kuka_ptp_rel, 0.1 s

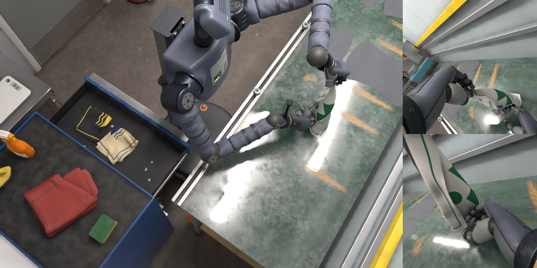R joints 28 9 -55 95 13 -42 85, 517 156 77, 2 82 -57, 100 -3 0, 26, tips 15 27 124, 21 67 125, 4 67 125, -13 67 122, -27 70 110. L joints 113 38 -98 109 69 -104 106, 548 191 334, 7 5 -100, -76 -65 -9, 0, tips 15 -45 122, 21 -58 125, 4 -54 123, -12 -52 122, -27 -54 109. Torso joints 709. Base. Camera 487 -709 1581, -21 32 -92, 86 52 -2

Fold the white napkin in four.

R: PTP_REL {A1 0.40, A2 -0.31, A3 -0.36, A4 -1.08, A5 1.15, A6 1.32, A7 -0.56}
R: GRIP(22.3)
R: SET_thumb({thumb_x 0.0, thumb_y -3.0, thumb_z 1.0})
R: SET_ring({ring_x 0.0, ring_y 3.7, ring_z 0.0})
R: SET_little({little_x 0.0, little_y 4.5, little_z 0.0})
